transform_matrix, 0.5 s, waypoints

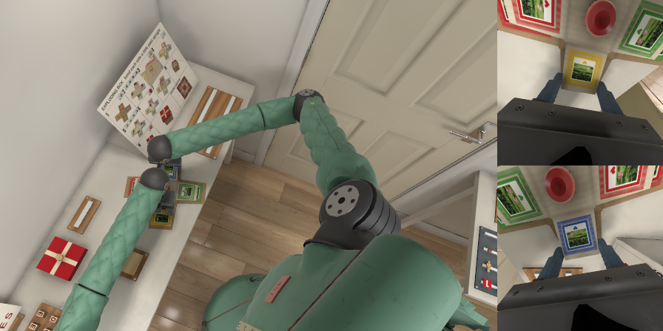R 649 -317 842, 7 -16 -98, 91 41 0, 64. L 574 -151 841, -7 16 -98, -91 -41 0, 64. Base. Camera 270 60 2076, 9 -39 -92, -87 -48 12
right matrix: -0.405 0.911 0.073 0.649 0.897 0.412 -0.161 -0.317 -0.177 0.000 -0.984 0.842; gripper: 0.064
left matrix: 0.403 -0.912 -0.075 0.574 -0.899 -0.410 0.156 -0.151 -0.173 0.004 -0.985 0.841; gripper: 0.064
base: 0.000 0.000 0.000

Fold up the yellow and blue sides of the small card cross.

right matrix: -0.411 0.912 0.022 0.640 0.910 0.411 -0.050 -0.298 -0.055 -0.001 -0.998 0.857; gripper: 0.062
left matrix: 0.409 -0.912 -0.026 0.581 -0.911 -0.410 0.042 -0.169 -0.049 0.007 -0.999 0.857; gripper: 0.061
